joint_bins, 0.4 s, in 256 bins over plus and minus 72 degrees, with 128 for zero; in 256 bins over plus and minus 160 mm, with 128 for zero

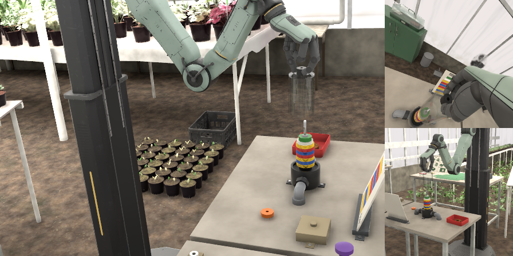R joints 3 29 119 -8 -112 7, 645 -34 387, 0 0 -100, 97 -26 0, 20, tips 20 36 148, 31 76 150, 8 74 149, -13 51 67. Torso joints 812. Base. Camera 973 -1481 815, -41 83 -37, 91 40 -9

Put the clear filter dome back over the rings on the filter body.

130 128 124 131 133 127 11 128 128 128 128 128 128 128 128 128 128 128 128 128 128 128 128
